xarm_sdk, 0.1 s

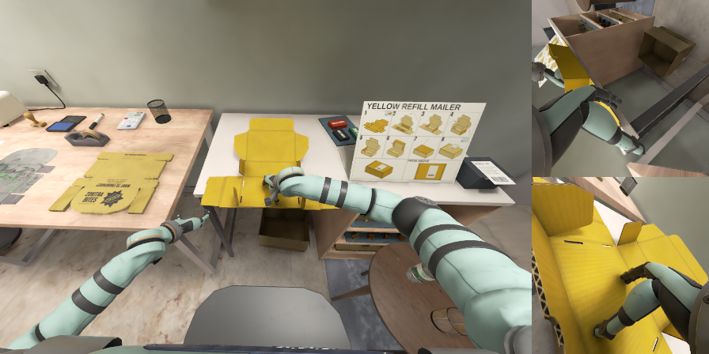R 492 -5 13, 3 1 -100, 88 47 3, 81, tips 13 -10 102, 18 89 104, 3 90 105. L 393 270 3, 76 36 -54, -28 93 23, 75, tips 12 4 105, 18 -83 106, 3 -83 105. Base. Head 1 47. Camera 100 3 573, 64 2 -77, 2 -100 0
right.set_servo_cartesian([491.9, -4.7, 12.6, 178.2, 0.1, 117.8])
right.set_gripper_position(850)
right.move_thumb(13.2, -10.1, 102.0)
right.move_index(17.7, 88.8, 104.3)
right.move_middle(3.1, 89.8, 104.9)
left.set_servo_cartesian([393.3, 270.4, 3.4, 157.2, 54.0, 177.7])
left.set_gripper_position(787)
left.move_thumb(12.3, 4.3, 104.9)
left.move_index(18.1, -82.9, 105.5)
left.move_middle(3.4, -82.8, 105.4)
base.move(0.0, 0.0, 0.0)
head.move(1.4, 46.6)

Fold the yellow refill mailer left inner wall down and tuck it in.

right.set_servo_cartesian([490.7, -5.3, 1.3, 178.6, -0.2, 117.6])
right.set_gripper_position(756)
right.move_thumb(16.4, -5.8, 102.4)
right.move_index(17.6, 88.3, 104.5)
right.move_middle(3.6, 79.9, 106.7)
left.set_servo_cartesian([419.2, 269.9, -11.7, 157.3, 53.9, 177.7])
left.set_gripper_position(785)
left.move_thumb(12.3, 4.3, 105.0)
left.move_middle(3.4, -83.0, 105.4)
base.move(-0.1, -0.1, 0.0)
